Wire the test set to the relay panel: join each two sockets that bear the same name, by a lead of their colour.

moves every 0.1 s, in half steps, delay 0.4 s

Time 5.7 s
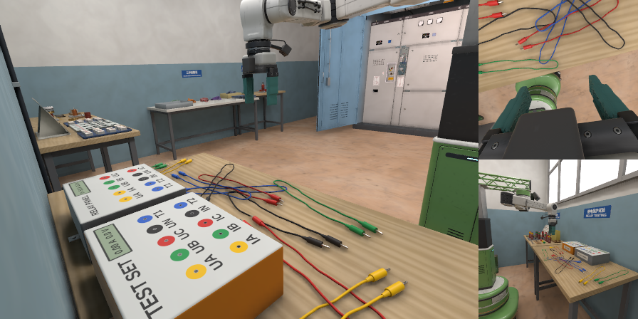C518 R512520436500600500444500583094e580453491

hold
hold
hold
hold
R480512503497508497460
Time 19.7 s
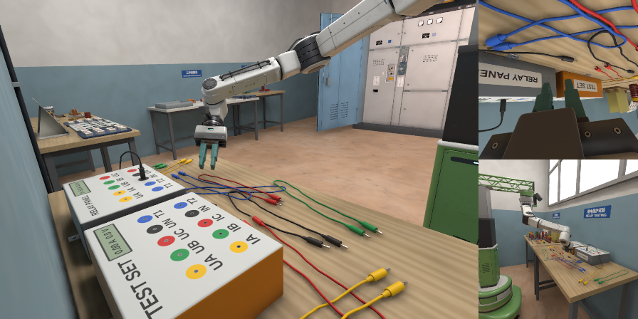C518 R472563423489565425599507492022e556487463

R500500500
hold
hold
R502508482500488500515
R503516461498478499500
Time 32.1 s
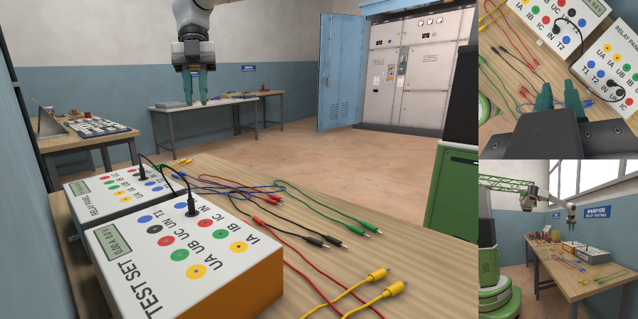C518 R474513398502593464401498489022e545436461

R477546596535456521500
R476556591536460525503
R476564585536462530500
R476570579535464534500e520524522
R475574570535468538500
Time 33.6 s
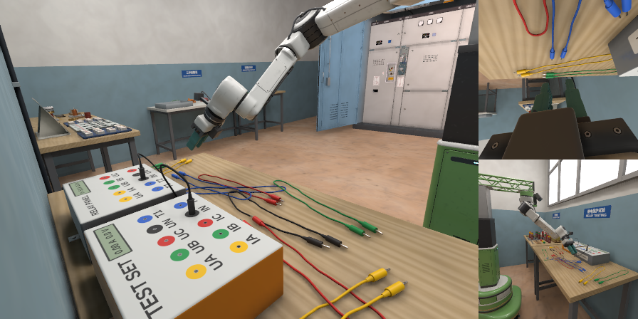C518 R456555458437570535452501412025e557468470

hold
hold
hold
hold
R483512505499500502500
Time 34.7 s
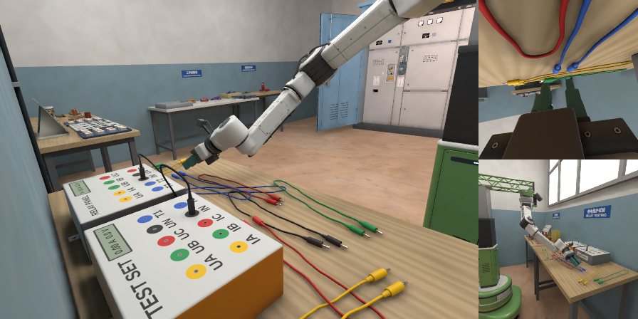C518 R447574466426556537455500411025e561497460

R495512502
hold
hold
R500502500498500499475
hold
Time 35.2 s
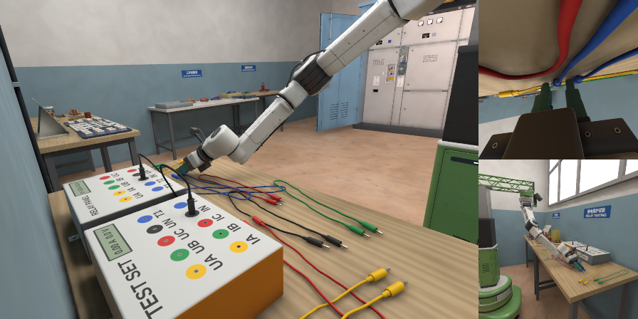C518 R440581469426556537455500411025e555503452

hold
hold
hold
hold
hold
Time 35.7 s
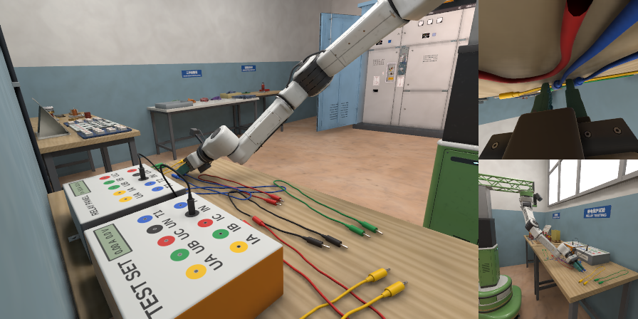C518 R440581469426556537455500411025e555503452

R499502497
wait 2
R501468490
R509434480499502497500
R522414468495510490500e514440551
R535416449490516481500
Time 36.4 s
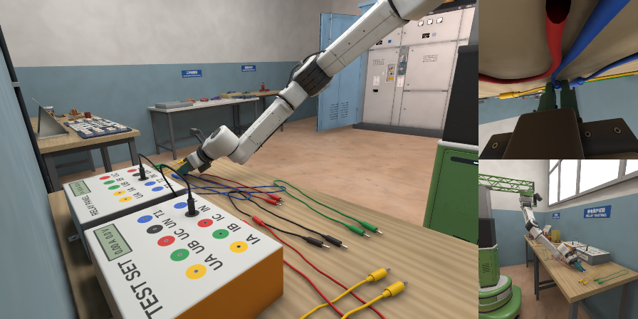C518 R440581470426556537455500411012e555503452

R545418433482524472500
R555422424476532466500
R563430412472534460500
R568436405469534461500
R569440401467534463500
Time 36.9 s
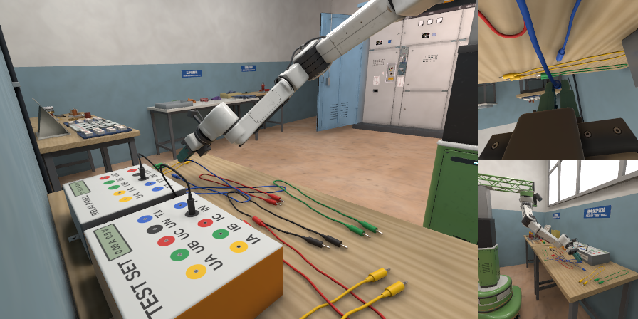C518 R445563461434564539448499415012e557492461

R570442398465536466500
R570444393463536468500e480476491
R565448389461536471500
R557452382459536473500
R550456378457536476500
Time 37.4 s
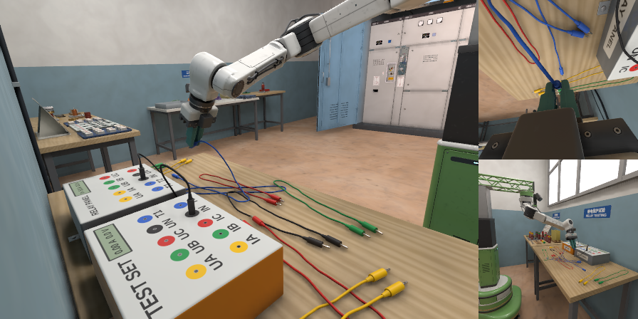C518 R462546437470590532424498435012e550475464

R533458372456534480500e479518476
R514460369454534481500e475520470
R490466367452536485500e471528462
R468474368453536490500e468538453
R445486372451536493500e467546444
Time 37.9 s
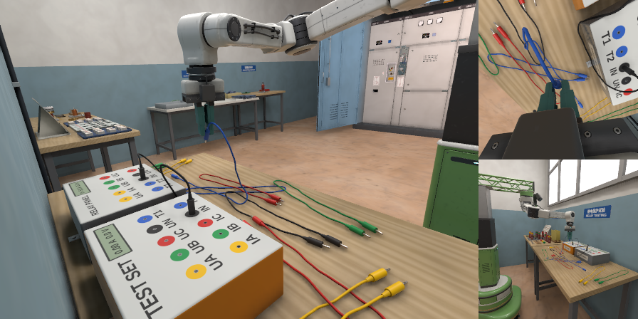C518 R477533407498600502407499463012e545474460

R431498382453534496500e469550438
R425522395458530498500e474550436
R423546407468524501500e475548432
R435572431480516502500e479544433
R453590454490508503500e485542440
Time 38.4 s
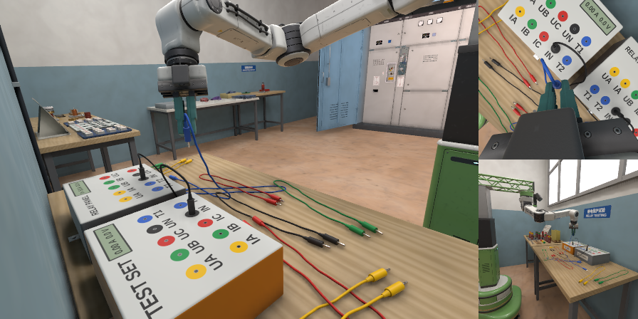C518 R469527373503592461400500493012e537481449

R471588475e493534455
R485574488499502502500e498526470
R495546496
hold
hold
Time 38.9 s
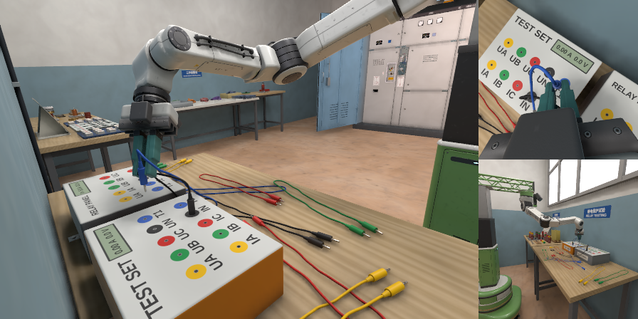C518 R454542354496582443400501508012e531493432

hold
hold
hold
R499506504
R498514506
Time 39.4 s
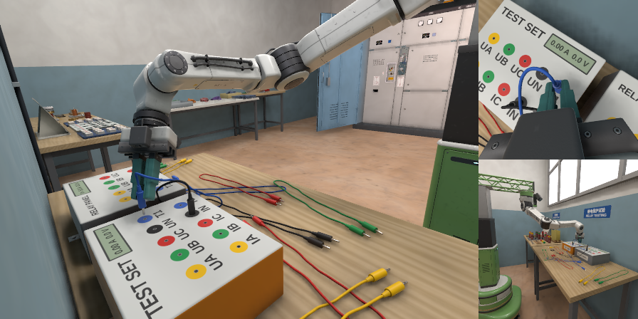C518 R452551353495582442400500509012e531496428

R501514504
R500510500
R500510500
R501510498
hold
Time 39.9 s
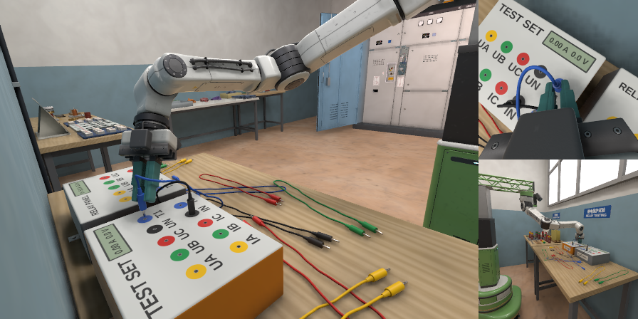C518 R452552354495582442400500509012e531497428

hold
hold
R499512502
R499522502
R501530503
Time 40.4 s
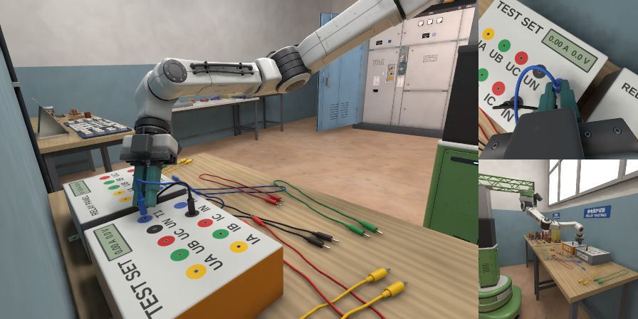C518 R452554354495581442400500509012e531498427

R501530504
R501530504
R501522504
R501512503
R501504503
R501500503
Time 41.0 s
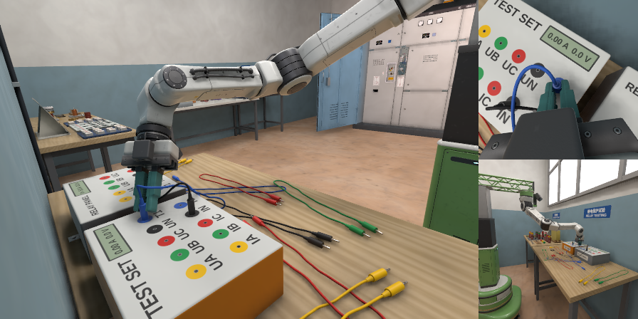C518 R452557354495581441400500508012e532500426

R499498502
hold
hold
hold
R499500502502500501510
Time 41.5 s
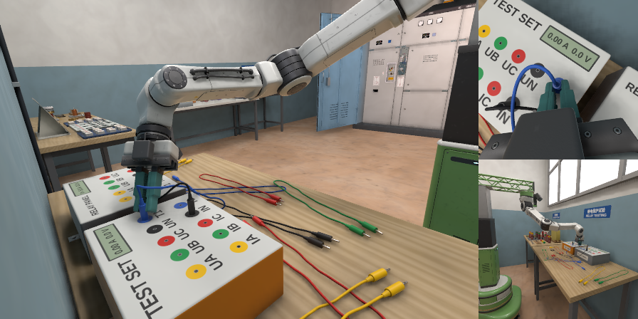C518 R452557354495581442400500509012e532500426

hold
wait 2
R502500501500500500500
hold
hold
R500498500
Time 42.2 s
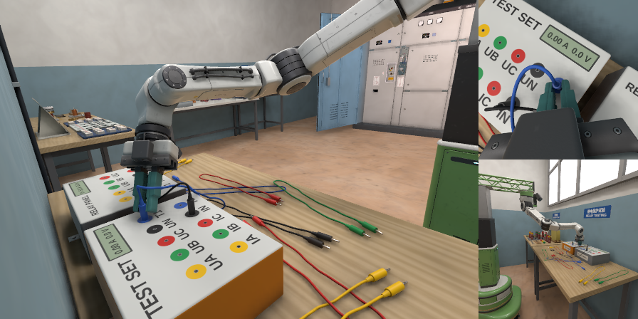C518 R452557354495582443400500508018e532499426

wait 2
R500500500
hold
R502484507
R502458520e501482526
R501428528e499468538
R502404524e495458538
R500390530506498502500e493448538
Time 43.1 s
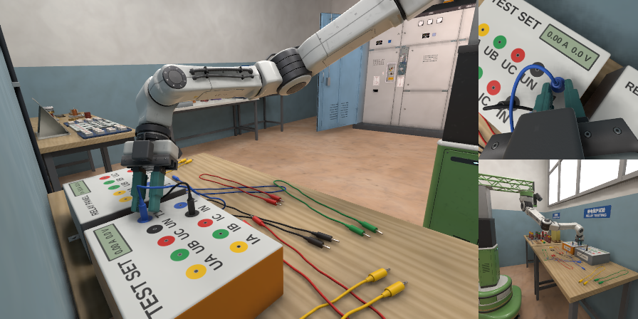C518 R452557354495582443400500508022e532499426

R501392545514494503500e489436536
R499410570525488507500
R497438592536482511500
R497468609546478514500
R497494618548478515500e507450534
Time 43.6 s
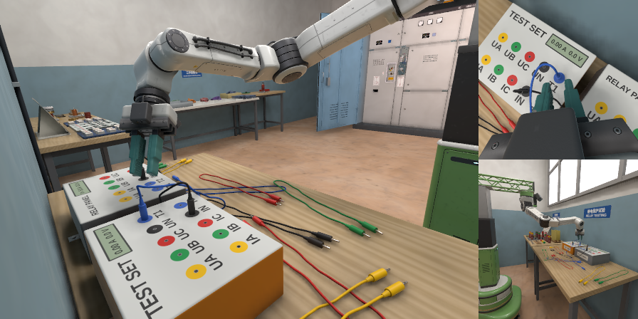C518 R452538360495583444400499508022e531491435

R494514619548478515500e510462531
R494526619548478515500e515474531
R495536615550478515500e516488527
R494544612550478515500e520494526
R492550607548478515500e523500525
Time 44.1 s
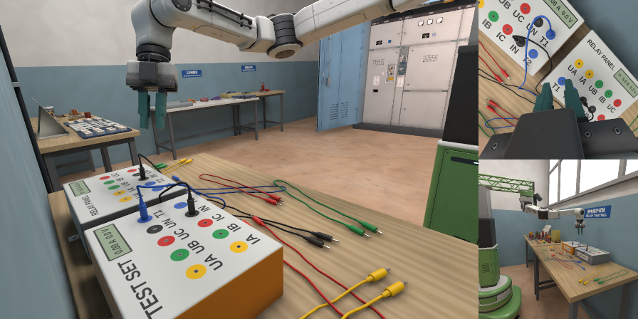C518 R452524385492596473401489490022e531475444

R493556604547480517500e520508522
R493562597547480517500
R493568591550478515500
R491574586550478515500
R488578581547478517500
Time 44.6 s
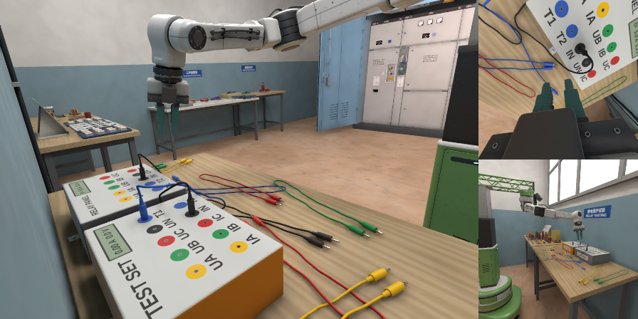C518 R450534415480597514408486465022e535471451

R487580572541480515500
R484580562534484512500
R483574549523490508500
R485562535511496506500
R490542522503498503500
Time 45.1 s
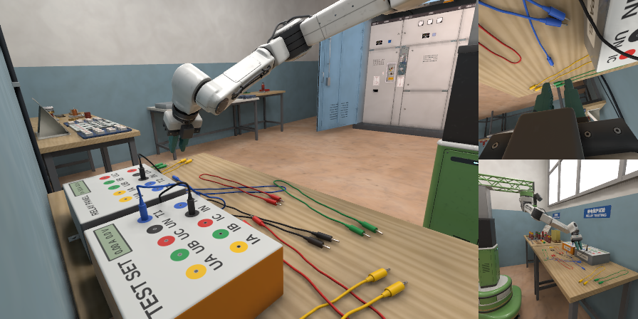C518 R448552440461579548418494442022e540479454

hold
R500504500500500500500
hold
R500500500
R497500503
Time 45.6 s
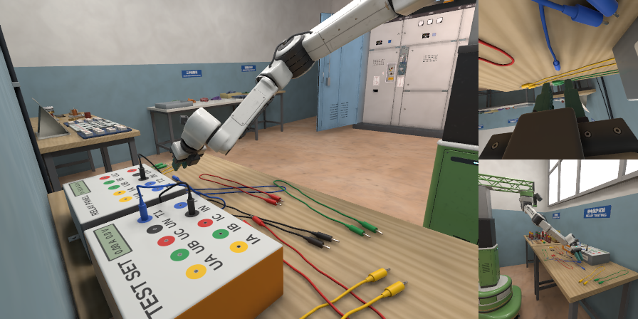C518 R444569452452566557424500435022e540490448

R490512511
R483526519500502500500
R479534524
R479534524499502502500
R484530522
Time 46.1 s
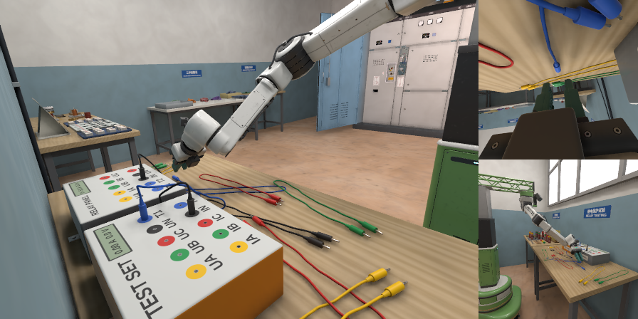C518 R443570452452566557424500435022e540490448

R488526515
R493520508
R496512505e503518484
Re505514491
hold
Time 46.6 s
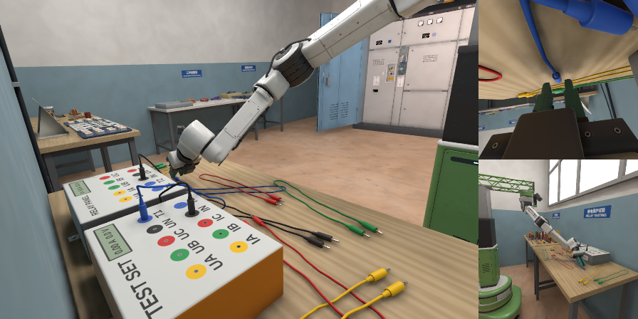C518 R438578458452566558423500437022e538495440

hold
R500500500500500500478
hold
hold
hold
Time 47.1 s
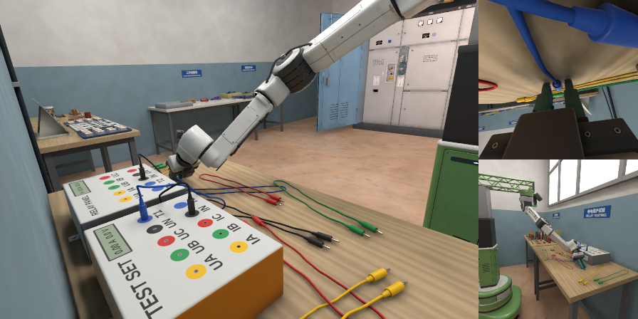C518 R437581459452566558423500436022e538499437

hold
hold
hold
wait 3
R508466501498500499500
R517432500494502498500
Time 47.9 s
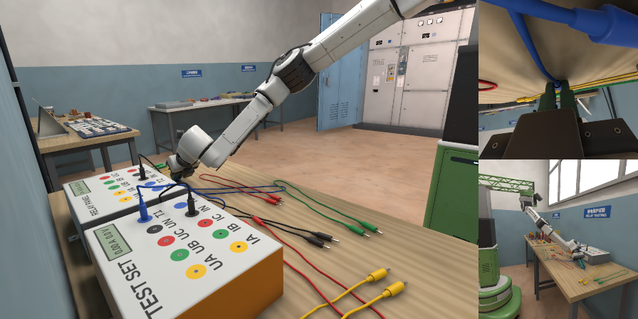C518 R437581459452566558423500436011e538499437

R535404502484510497500
R552396497470516494500e541430593
R566394494458522492500e551428590
R572400487450524491500e557436579
R576406476448526490500
R580408467446526490500
